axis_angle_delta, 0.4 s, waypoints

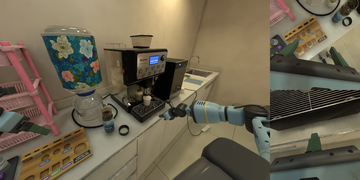R 507 -485 40, 66 16 -73, 24 -97 0, 0. L 464 199 292, 36 -24 -90, -56 -83 -1, 100. Base. Head -26 27. Camera 88 -40 574, 80 -39 -45, -44 -90 0

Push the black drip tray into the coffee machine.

right position: 2.8 0.7 0.0
left position: 0.0 0.0 0.0
base: 0.0 0.0 0.0
head: 0.1 0.0
